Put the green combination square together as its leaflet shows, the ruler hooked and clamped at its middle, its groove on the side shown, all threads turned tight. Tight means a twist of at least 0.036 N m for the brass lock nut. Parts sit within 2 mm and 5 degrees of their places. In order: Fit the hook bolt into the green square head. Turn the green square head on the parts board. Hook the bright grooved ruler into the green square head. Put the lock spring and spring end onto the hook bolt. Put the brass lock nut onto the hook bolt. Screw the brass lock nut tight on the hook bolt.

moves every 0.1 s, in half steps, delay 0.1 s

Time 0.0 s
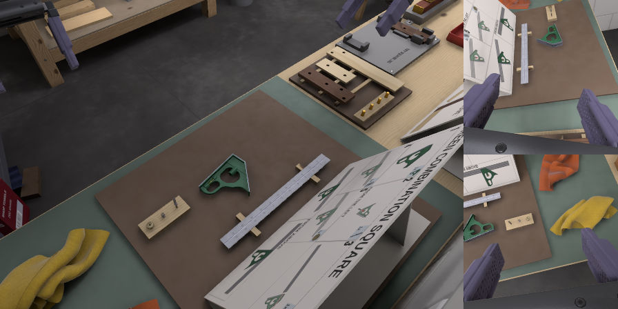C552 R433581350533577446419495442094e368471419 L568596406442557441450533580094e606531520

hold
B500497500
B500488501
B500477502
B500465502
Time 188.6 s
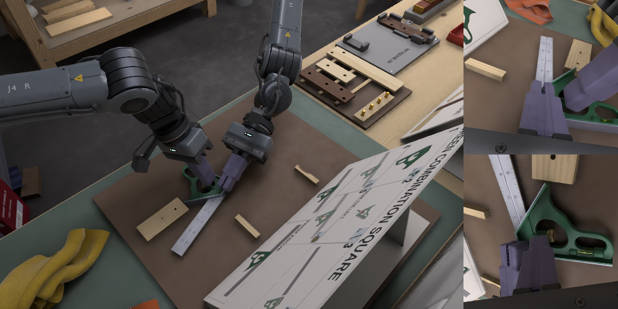C552 R492648351540590485425542550000e398578329 L498647345451540422415501553002e539578463

R487530506 L501522508
R479534504
R474536499 L502522511
R471536493 L504522513
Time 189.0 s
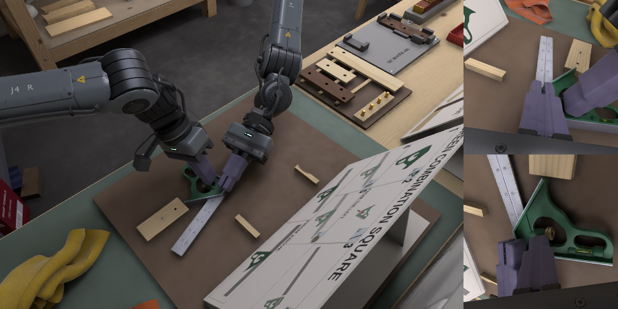C552 R492649351542589484426545550000e395578329 L498647345451540422416500554002e539578463

R468538488
R466536484 L505522515
R475528481 L504522513
R483520481 L502522509
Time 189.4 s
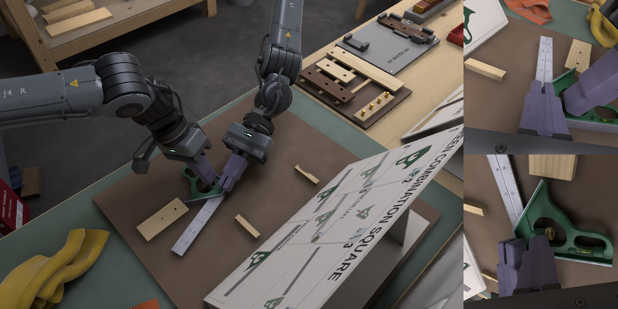C552 R492649351544589486426545550000e394578328 L498647345451539422416500554002e539578463

R487508483
R490496486
R495494495 L501522508
R501498504
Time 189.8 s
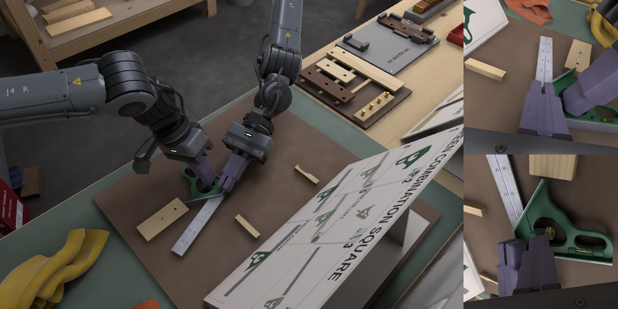C552 R491648350541590485425542550000e396577328 L498647345451539422415501553002e539578463

R505516515
R498530510
R489530504 L501522508
R484534501
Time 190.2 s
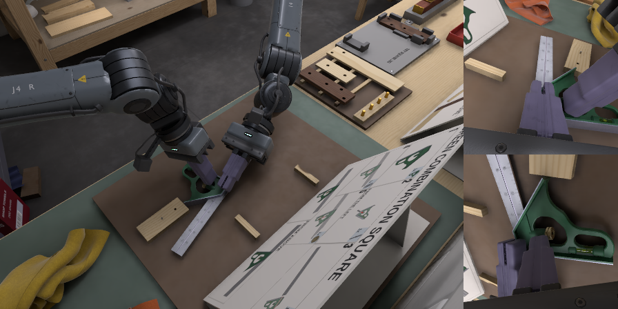C552 R492649351541590484425543550000e397578329 L498647345451540422415501553002e539578463

R480536496 L502522511
R477536490 L504522513
R474536485
R473536481 L505522515
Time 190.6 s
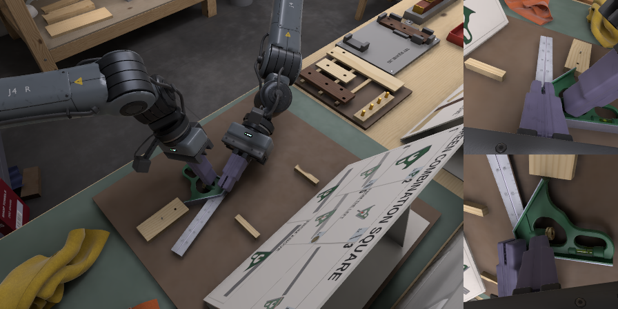C552 R492649351543589485425544550000e395579329 L498647345451540422416501554002e539578463

R477528480 L504522513
R483520481 L502522509
R487508483e511488498
R492496488
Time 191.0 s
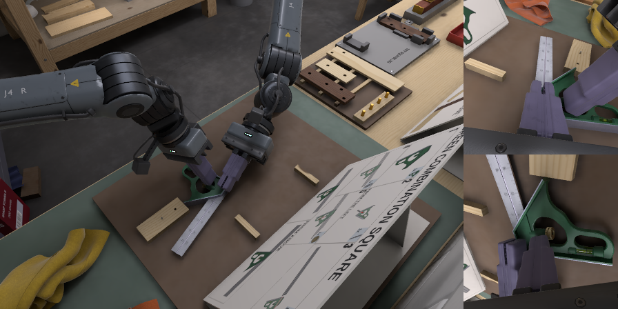C552 R492648351542590486425543550000e395578328 L498647345451539422415501553002e539578463

R497496495
R500498502
R504514513 L501522506
R498528510
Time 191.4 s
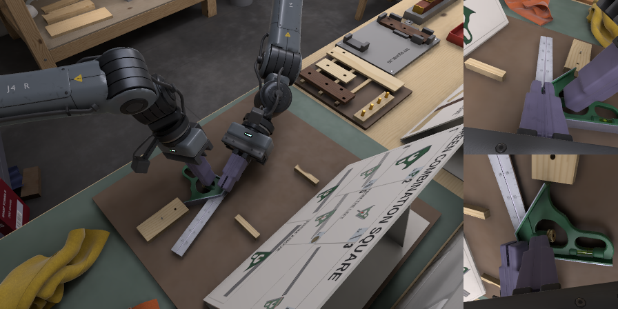C552 R492648351540590485425542550000e397577329 L498647344451539422415501553002e539578463

R489530506 L501522508
R481534505
R476536500 L502522511
R473538493 L504522513
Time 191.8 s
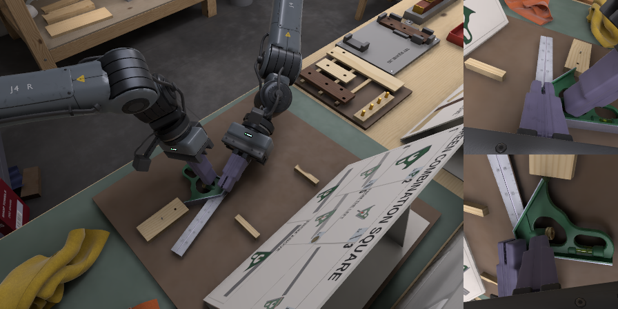C552 R492648351542589484425545550000e396578328 L498647344451540422416500554002e539578463

R470538488 L506522513
R470538484
R477530483 L504522513
R485520483 L502522511
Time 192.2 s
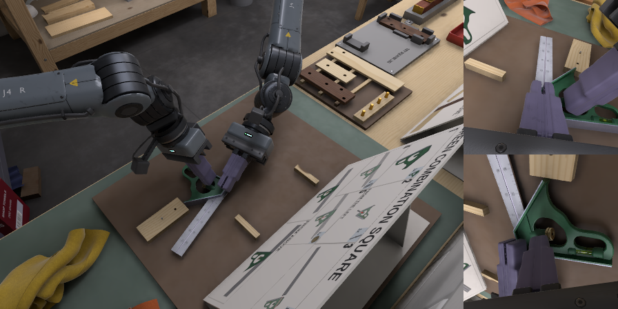C552 R492648351544589485426545550000e394578328 L498647344451539422416500554002e539578463

R490508486 L502522509
R496496491
R503494505
R511500516
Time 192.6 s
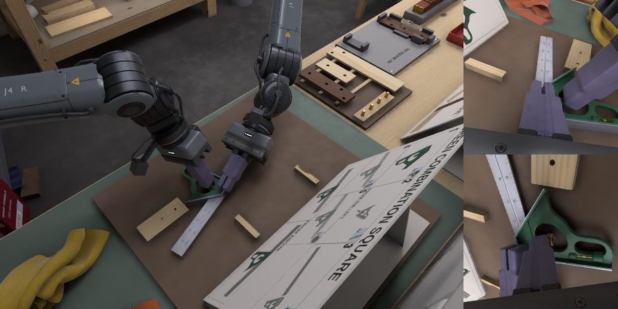C552 R491648349540590485425542550000e396577328 L498647344451539422415501553002e539578463

R505516515
R496528509
R489530504
R484534501 L502522509
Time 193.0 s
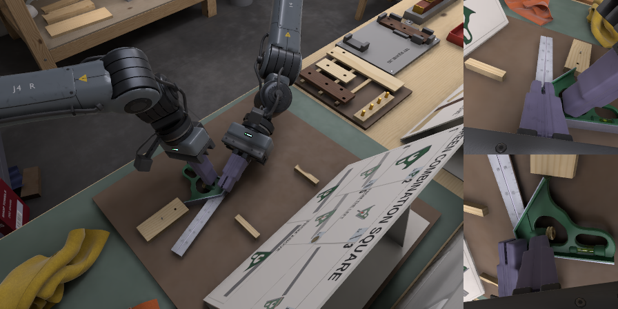C552 R492649351541590484425543550000e398578329 L498647344451540422415500553002e539578463

R480536496 L502522511
R475536491 L504522513
R472538485 L506522513
R473536483
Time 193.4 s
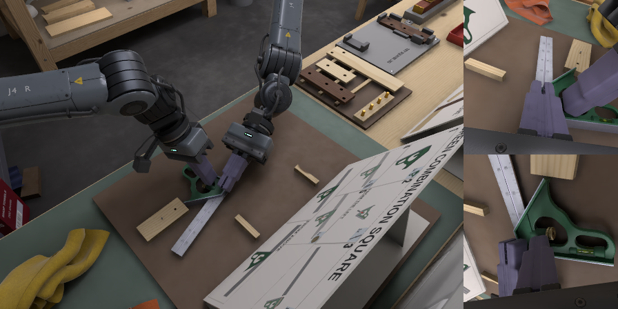C552 R492649351543589485425545550000e395578328 L498647344451539422416500554002e539578463

R477528482 L504522513
R481518480 L502522511
R480502474 L502522509
R483486472
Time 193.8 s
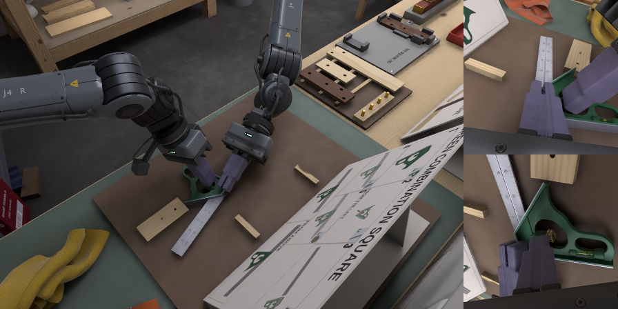C552 R491649349542590486425543550000e394577328 L498647344451539422415501553002e539578463

R494482487
hold
hold
hold
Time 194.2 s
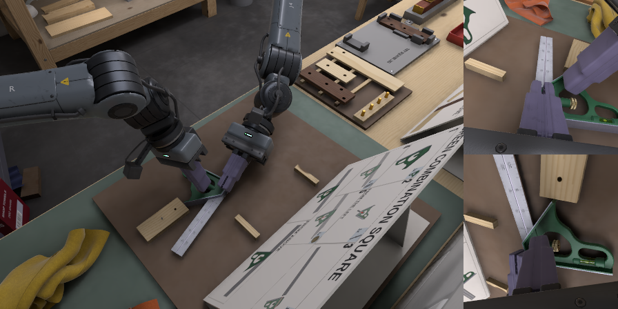C552 R489646346540590485425542550000e393576327 L498647344451539422415501553002e539578463

R512504523
R521510539
R515524531e523508510
R500534512
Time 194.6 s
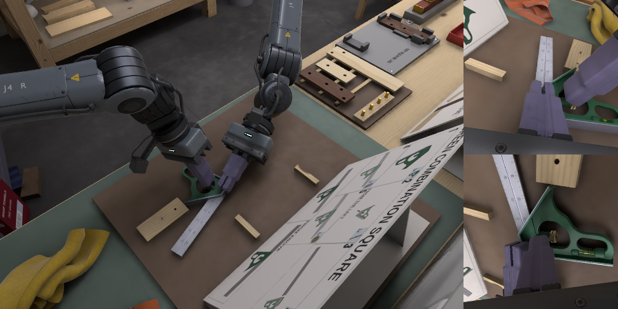C552 R492648351540590485424542550000e398577329 L498647344451539422415501553002e539578463

R489528502
R484534499 L502522511
R479534494
R476536487 L504522513
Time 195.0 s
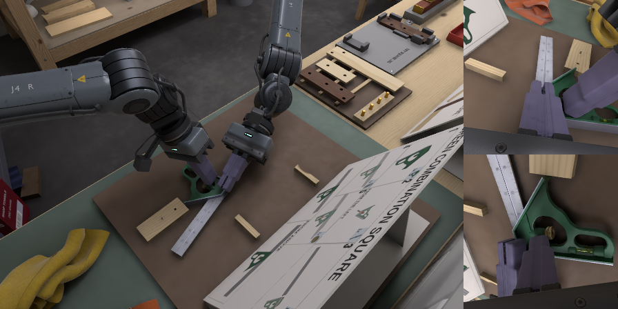C552 R492649351542589484425544550000e396578329 L498647344451540422416500554002e539578463

R473536483 L506522513
R471536478
R476528477 L504522513
R482518478 L502522511
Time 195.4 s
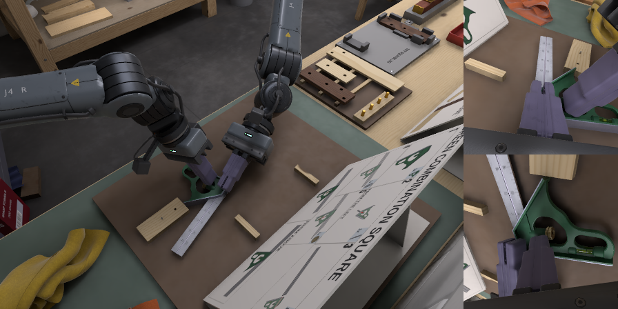C552 R492649351544589486425544550000e394578328 L498647344451539422416501554002e539578463

R487506481 L502522509
R494496491
R507492507
R511498516
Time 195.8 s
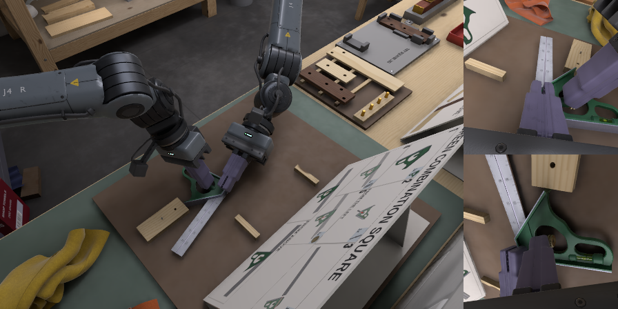C552 R491648349540590485425542550000e396577328 L498647344451539422415500553002e539578463

R505516515
R496528509
R487528506
R479534504 L502522509
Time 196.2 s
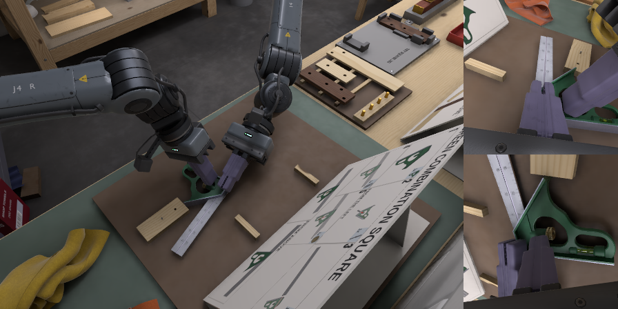C552 R492649351541590484425543550000e397578329 L498647344451540422416500553002e539578463

R474534499 L502522511
R471536495 L504524513
R468536488 L506524513
R466536484
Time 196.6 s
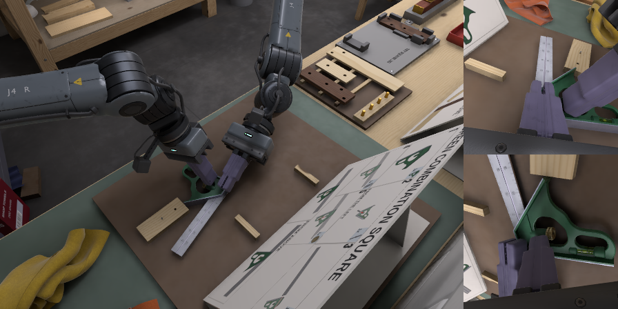C552 R492649351544589485426545550000e394578328 L498647344451539422416500554002e539578463

R473528481 L504524513
R481518480 L502524511
R487506483 L502524509
R490496486
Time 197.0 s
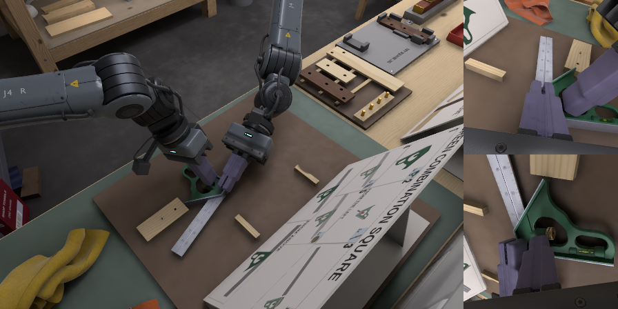C552 R492649351543589486425544550000e394578328 L498647344451539422416501553002e539578463

R495494495
R500498502
R503516515
R498530512
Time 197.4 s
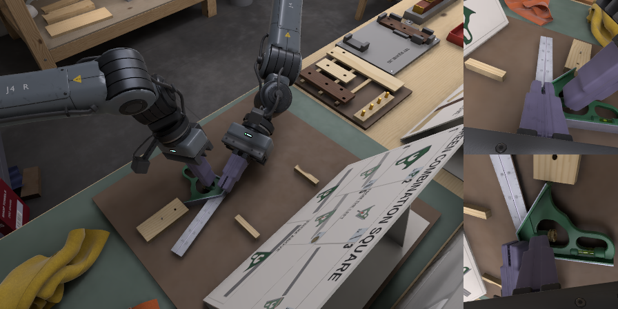C552 R492648350541590485425542550000e397577329 L498647344451539422416501553002e539578463

R489528504
R484534501e488506498 L502524511
R480534496
R476536489 L504524513
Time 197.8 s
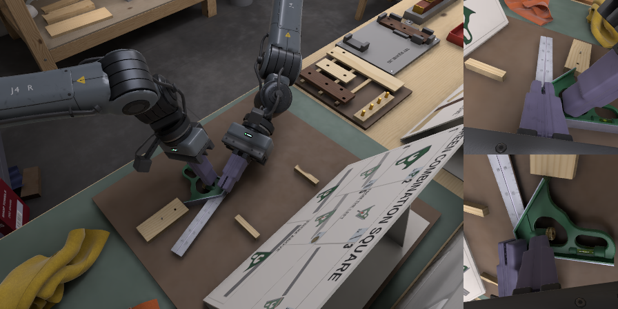C552 R492649351542589484425544550000e396577328 L498647344451539422416500554002e539578463

R474536485 L505524515
R473536481
R477528480 L506524513
R483518481 L502524511
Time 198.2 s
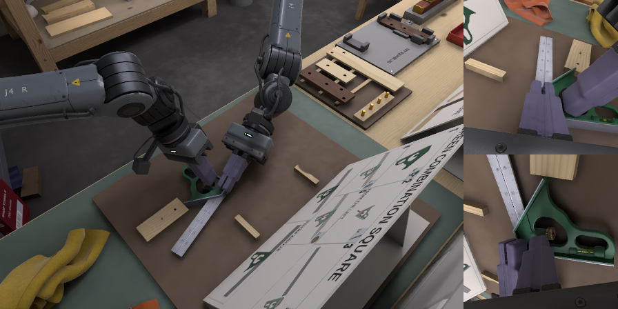C552 R492649351543589486425544550000e395577328 L498647344451539422416501553002e539578463

R487506483
R490496488 L502524509
R497494495
R501498504
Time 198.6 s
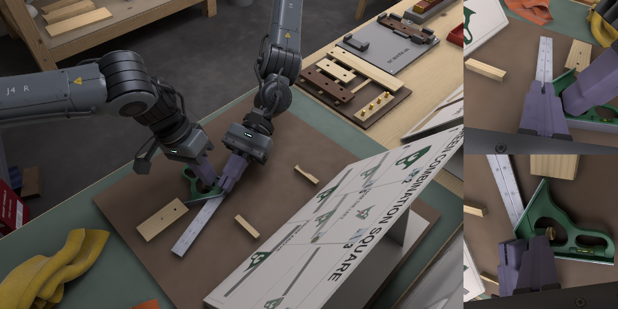C552 R491648350541590485425542550000e396577328 L498647344451539422415500553002e539578463

R506514513
R498528510
R487528506 L501524508
R479534504 L502524511
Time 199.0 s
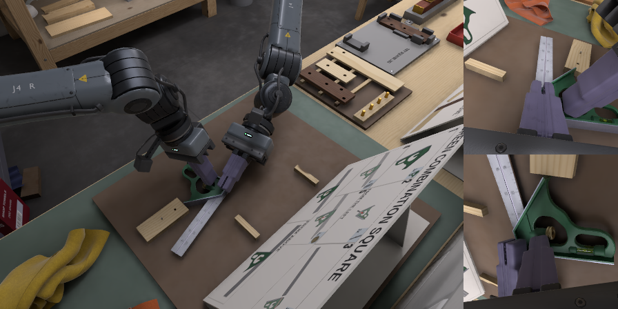C552 R492649351541590484425543550000e397578329 L498647344451539422416500554002e539578463

R474534499
R471536493 L504524513
R468536488 L505524515
R466536484
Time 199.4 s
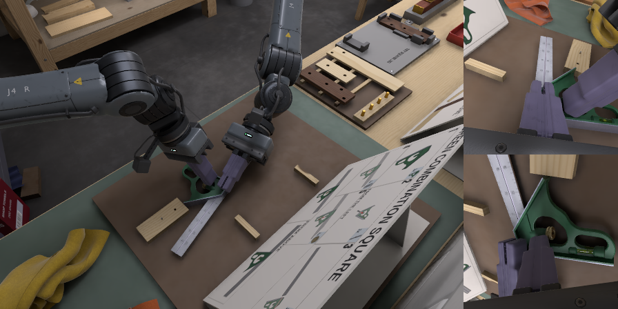C552 R492649351544589485426545550000e394578328 L498647344451539422416500554002e539578463

R475528481 L506524513
R483518481 L504524511
R487506481 L502524511
R494496491 L502524509
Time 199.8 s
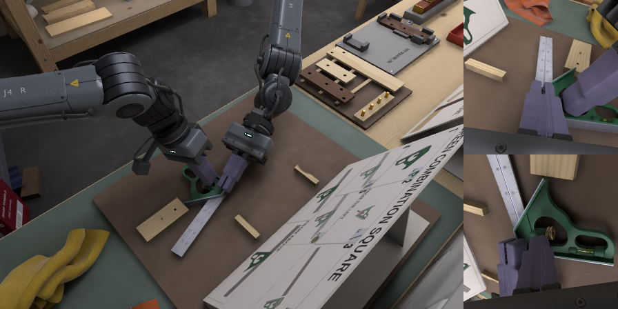C552 R491649350542590486425543550000e395577328 L498647344451539422415501553002e539578463

R506492509 L501524508
R511500518
R506516513
R496528509
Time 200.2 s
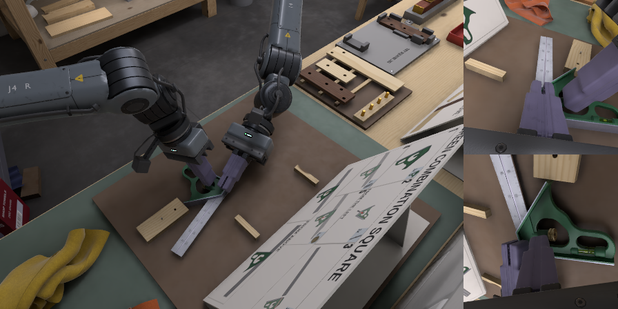C552 R492648350540590485425542550000e397577329 L498647344451539422415501553002e539578463

R489528504
R484534501 L502524511
R478534496
R476536489 L504524513
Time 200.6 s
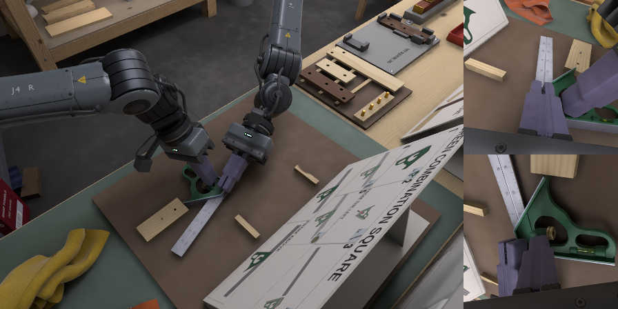C552 R492649351542589484425544550000e397578329 L498647344451539422416500553002e539578463

R472536485 L505524515
R471536480e485500495
R475528479 L504524513
R480518478 L502524511
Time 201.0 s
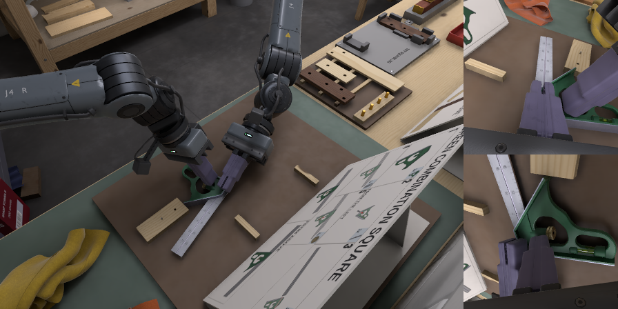C552 R492649351544589486426545550000e394578328 L498647344451539422416501554002e539578463

R479502472
R480488468 L502524509
R492482486 L501524508
hold
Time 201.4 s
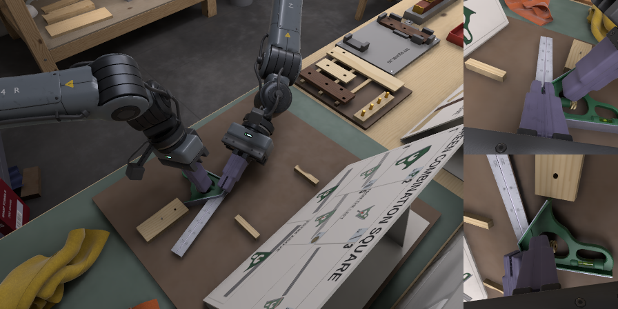C552 R489647345540590485425542550000e393575327 L498647344451539422415501553002e539578463

hold
hold
R512504521 L501522508
R521510539
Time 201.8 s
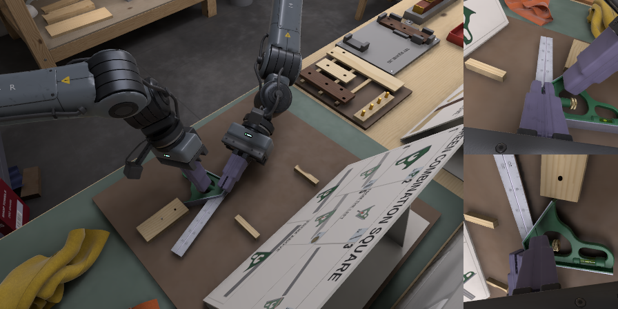C552 R489646346540590484425542550000e394575327 L498647344451539422415501553002e539578463

R514524533
R500534512
R492528501
R484534499 L502522511
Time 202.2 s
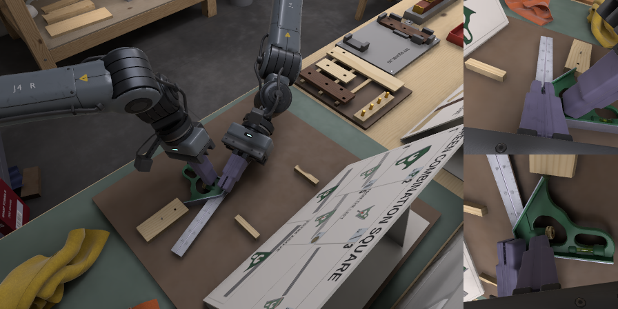C552 R492649351541590484425543550000e398577329 L498647344451539422415501553002e539578463

R481534492 L504522513
R476536485
R473536481 L505522515
R472536476
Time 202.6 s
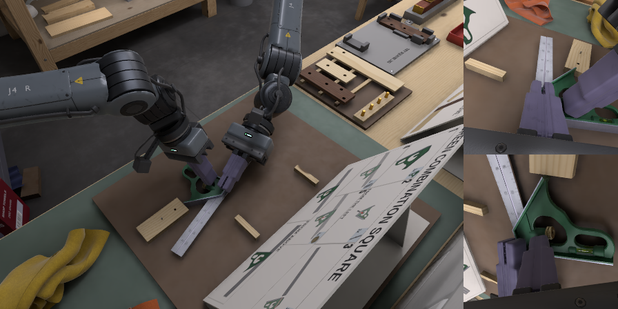C552 R492649351543589485426544550000e395578328 L498647344451539422416501553002e539578463

R478528478 L504522513
R484518477 L502522511
R488506479
R492496486 L502522509
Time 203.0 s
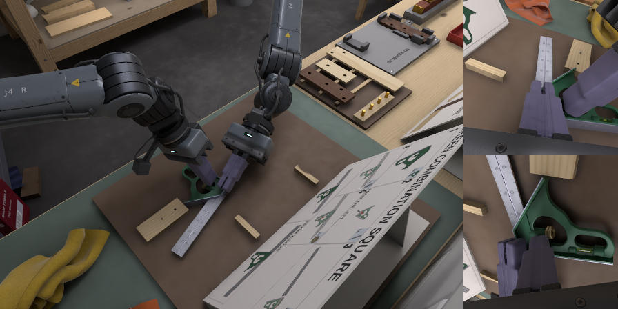C552 R491649350542590486425543550000e395577328 L498647344451539422415501553002e539578463

R505492507 L501522508
R511498516
R506516513
R498528510
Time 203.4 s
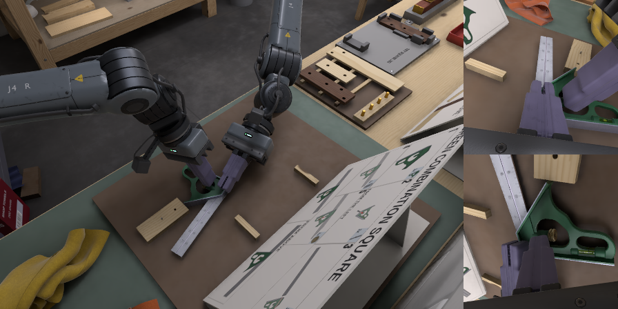C552 R492648350540590485425542550000e397577329 L498647344451539422415501553002e539578463

R486528508 L501522508
R479534506 L502522511
R473536501
R471536495e480504496 L504522513
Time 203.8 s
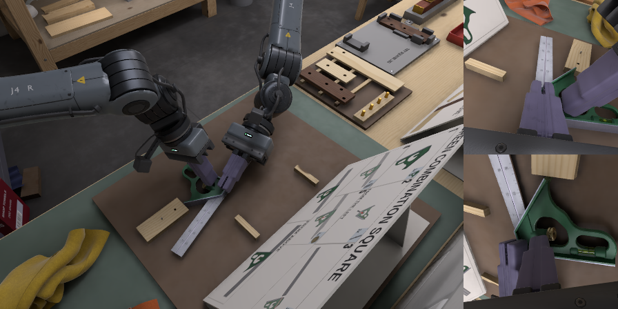C552 R492649350543589483426545550000e396578329 L498647344451540422416500554002e539578463

R467538490e482502497 L505522515
R466536486
R475528483 L504522513
R483520483 L502522511
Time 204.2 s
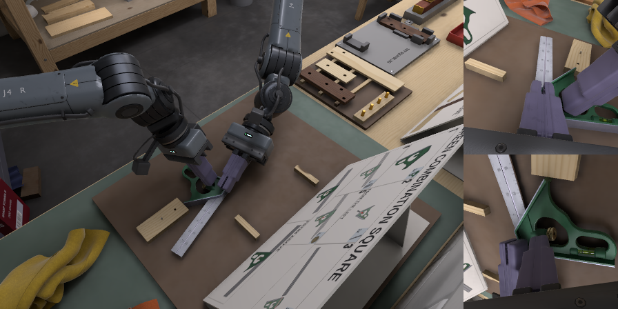C552 R492649350544589485426545550000e394577328 L498647344451539422416501554002e539578463

R490506486
R496496491 L501522508
R505492507 L501522508
R511498518
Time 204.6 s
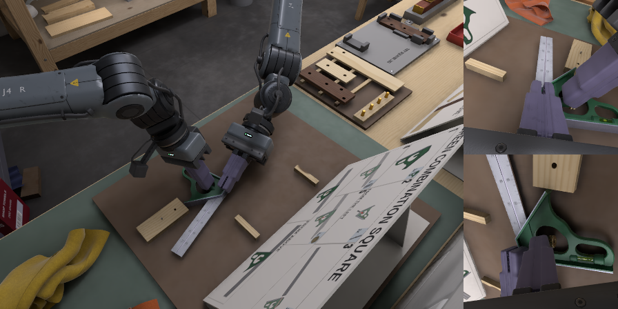C552 R491648349540590485425542550000e396576328 L498647344451539422415501553002e539578463

R505516515
R498528510
R489528504 L501522508
R484534501 L502522511
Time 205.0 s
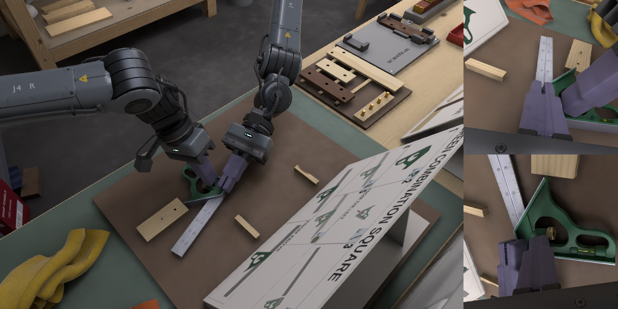C552 R492649351541590484425543550000e397577329 L498647344451540422415500553002e539578463

R480536496
R476536489 L504522513
R472536485 L505522515
R471536480
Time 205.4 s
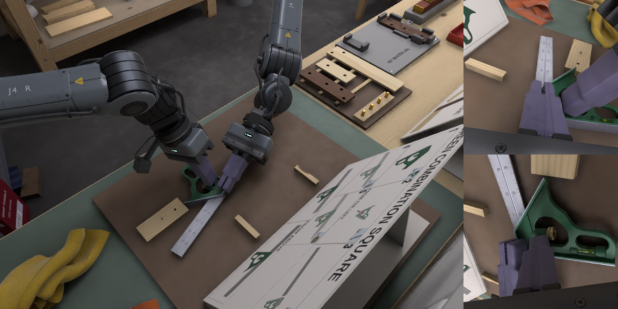C552 R492649351543589485426544550000e395578328 L498647344451539422415501553002e539578463

R477528480 L504522513
R481518480 L502522511
R487506483
R490496486 L502522509
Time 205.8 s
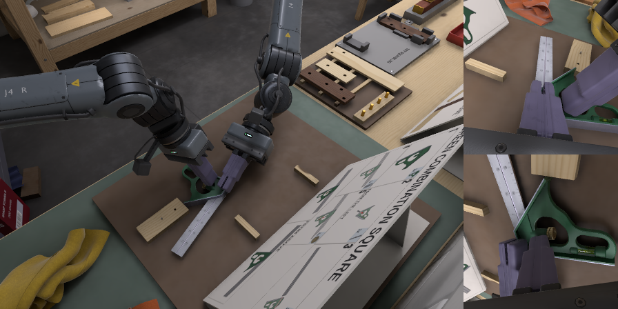C552 R492649351543589487425543550000e395577328 L498647344451539422415501553002e539578463

R495494493
R501498504
R505516517 L501522508
R498528512
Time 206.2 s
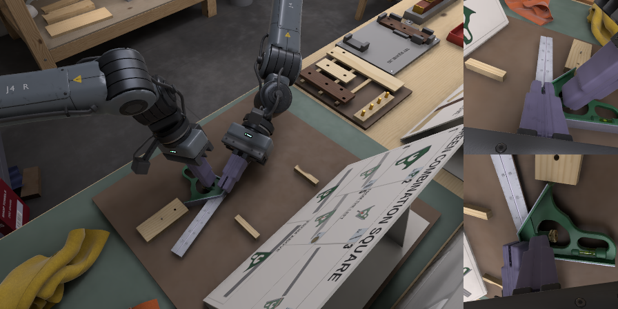C552 R492648350540590485425542550000e398577329 L498647344451539422415501553002e539578463

R487528506
R479534504 L502522511
R474536499
R471536493e483502495 L504522513
